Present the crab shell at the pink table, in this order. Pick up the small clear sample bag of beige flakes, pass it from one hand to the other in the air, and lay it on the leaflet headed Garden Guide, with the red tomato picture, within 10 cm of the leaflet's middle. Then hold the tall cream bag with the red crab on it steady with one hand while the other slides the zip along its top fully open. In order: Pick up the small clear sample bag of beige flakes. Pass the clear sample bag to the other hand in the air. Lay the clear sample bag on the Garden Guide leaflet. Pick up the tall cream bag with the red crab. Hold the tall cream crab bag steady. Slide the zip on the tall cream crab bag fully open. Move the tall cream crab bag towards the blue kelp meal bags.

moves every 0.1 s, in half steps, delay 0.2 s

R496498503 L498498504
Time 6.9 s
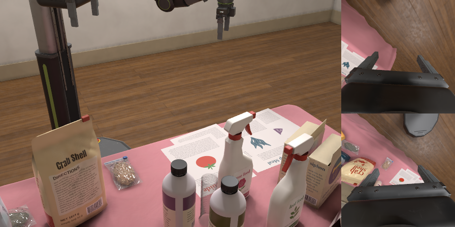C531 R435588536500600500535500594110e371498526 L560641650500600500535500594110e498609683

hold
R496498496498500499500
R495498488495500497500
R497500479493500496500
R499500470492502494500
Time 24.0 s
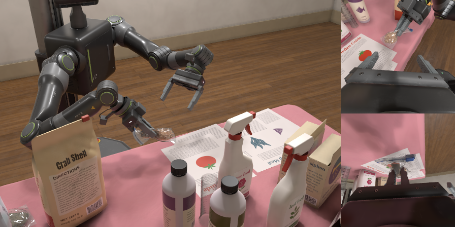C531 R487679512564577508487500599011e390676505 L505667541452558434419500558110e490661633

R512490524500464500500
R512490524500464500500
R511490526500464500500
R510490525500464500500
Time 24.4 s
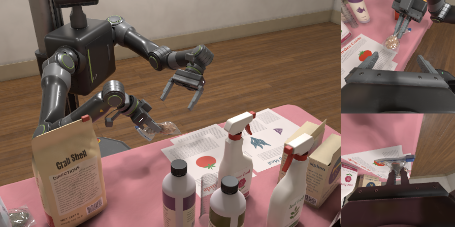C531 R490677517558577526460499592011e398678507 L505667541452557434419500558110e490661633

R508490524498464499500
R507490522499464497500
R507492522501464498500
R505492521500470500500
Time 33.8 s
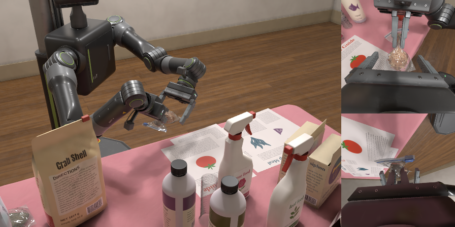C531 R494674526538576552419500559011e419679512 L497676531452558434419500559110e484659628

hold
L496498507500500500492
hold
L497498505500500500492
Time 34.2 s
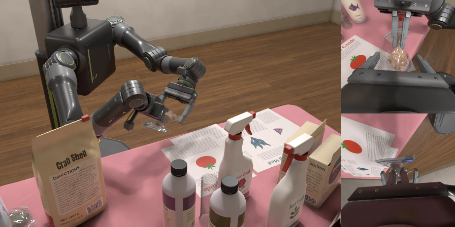C531 R494674526538576552419500559011e419679512 L497676531452558434419500559102e484659628

hold
L497498505500500500492
hold
L497498505498500499492
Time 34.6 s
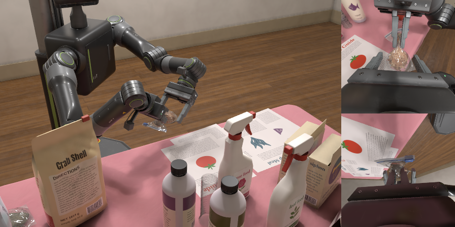C531 R494674526538576552419500559011e419679512 L497676531452558434419500559086e484659628

hold
L495498506500500500492
hold
L496498504500500500492
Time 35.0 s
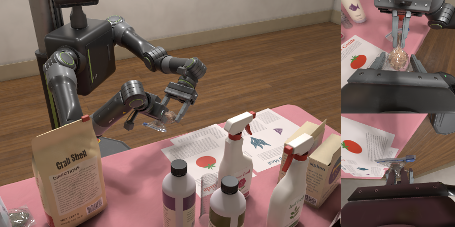C531 R494674526538576552419500559011e419679512 L498676531452557434419500559070e484659628

hold
L497498505500500500492
hold
L497498505498500499492
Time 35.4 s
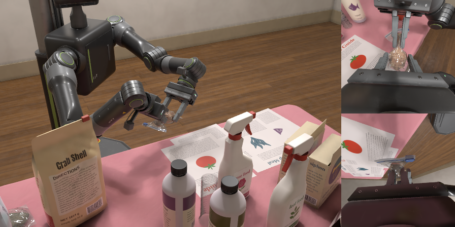C531 R494674526538576552419500559011e419679512 L497676531452558434419500559055e484659628

hold
L495498506500500500492
hold
L496498504500500500492
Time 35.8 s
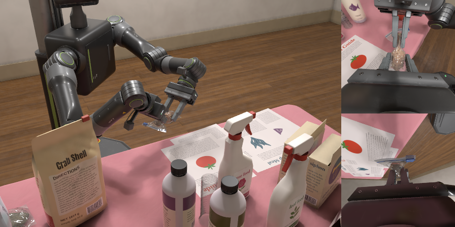C531 R494674526538576552419500559011e419679512 L498676531452558434419500558040e484660628

hold
R499498502500498500497 L497496505500500500492
hold
R500498504 L497498505500500500492
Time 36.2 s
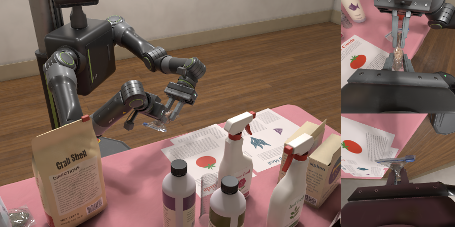C531 R494674526538576552419500559011e419679512 L497676531452558434419500558026e484659628

hold
hold
hold
hold
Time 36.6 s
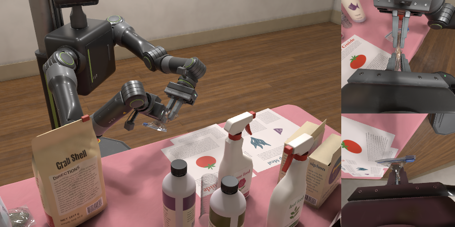C531 R494674526537576553419499558008e420679512 L497676531452558434419500559013e484659628

hold
R498498504
hold
hold
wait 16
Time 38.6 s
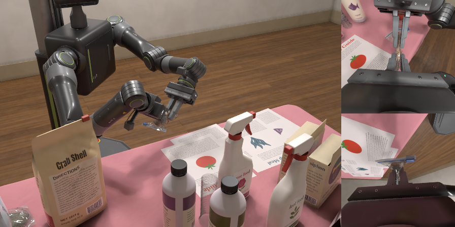C531 R494674526537576553419499558008e420679512 L497676531452558434419500559013e484659628

hold
hold
hold
hold
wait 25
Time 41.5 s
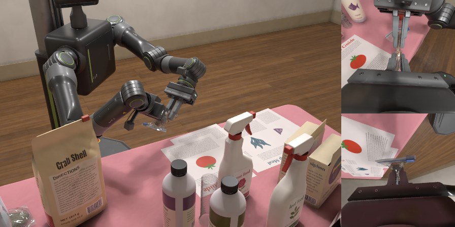C531 R494674526537576553419499558008e420679512 L497676531452558434419500559013e484659628

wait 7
L497498505500500500497
hold
hold
hold
hold
hold
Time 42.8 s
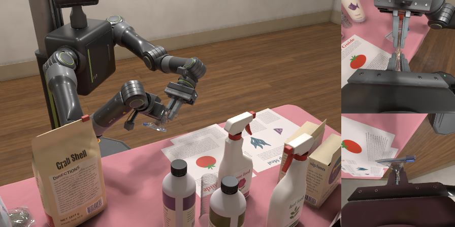C531 R494674526537576553419499558008e420679512 L497676531452558434419500559012e484658628

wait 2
R499498502500500500540
R499498502500500500540
R500498504500500500540
R500498504500500500540
R499498502500500500540
R497498501500500500540 L496498507500500500497
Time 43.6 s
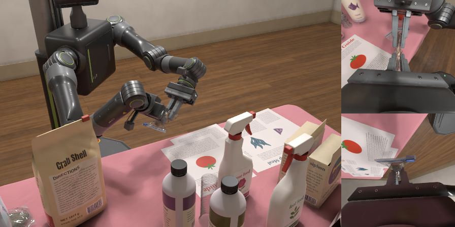C531 R494674526537576553419499558018e420679512 L497676531452558434419500559011e484658628

R496498503498500499530
R498498504
hold
hold
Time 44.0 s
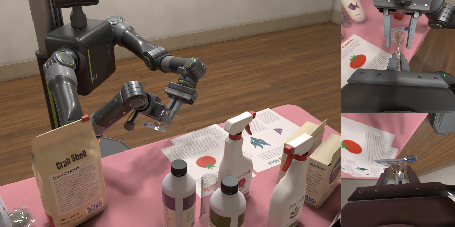C531 R494674526537576553419499558048e420679512 L497676531452558434419500559011e484658628

hold
hold
hold
hold
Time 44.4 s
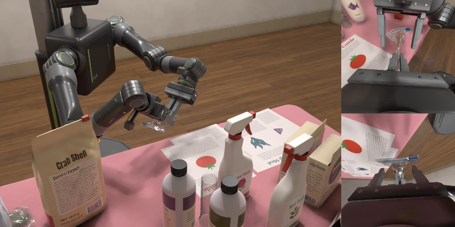C531 R494674526537577553419500558077e420679512 L497676531452558434419500559009e484658628

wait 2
R496494498
R488486487
R480478477
R475474469500502500500
R472474463498504499500 L498498504500498500500
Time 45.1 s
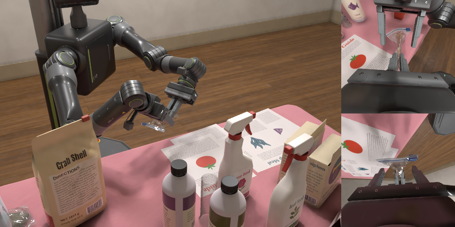C531 R493673524537577553419500558077e419677511 L497676531452558434419500559009e484658628

R465478458496508498500 L506504501500494500500
R464482457493514496500 L514510498501486498500
R464488460491516495500 L524518497503478499500
R468492466491516495500 L533522492504474500500
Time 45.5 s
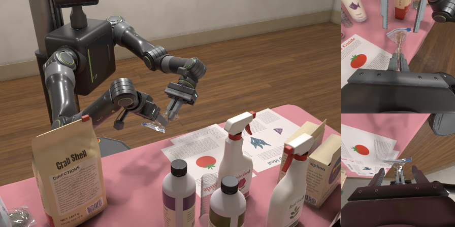C531 R487668516539577550421501561077e412672507 L498676531453558433418499557009e484658628

R478496478493512496500 L540526491504470500500
R486496488495506497500 L545526491504466497500
L548526493501464498500
L548522493501464498500
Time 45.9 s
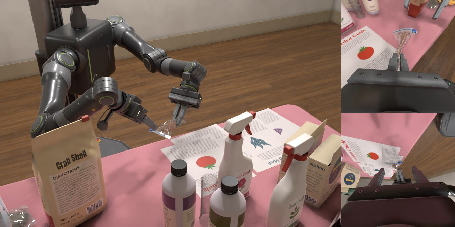C531 R480666508547578541428507569077e399667504 L506682528467561428409498540009e484662628

L547522495498466499500
L548518498496466498500
L549518500496466498500
L545516500495468497500
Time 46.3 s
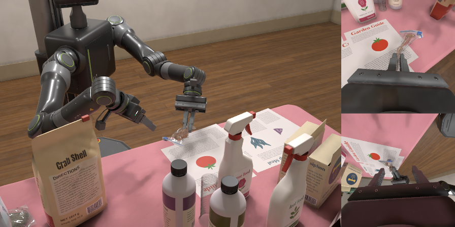C531 R480666507548579540429508570077e398667504 L516687525487561422401499515009e483666629

L535520502495476497500
L523524503496484498500
L513526505496488498500
L506528505
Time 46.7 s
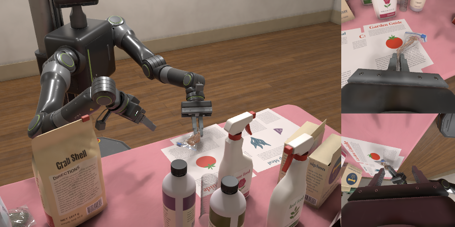C531 R480666507548579540429508570077e398667504 L526692524506559419400500493009e482670629

L500526504
L497520505500498500500
hold
hold
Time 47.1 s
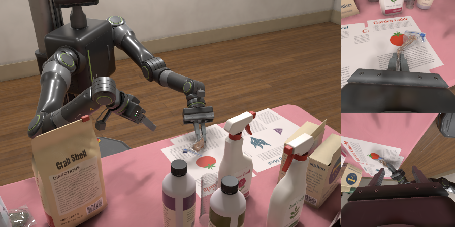C531 R480666507548579540429508570077e398667504 L529698524510557419401500488009e482672630

hold
hold
hold
hold
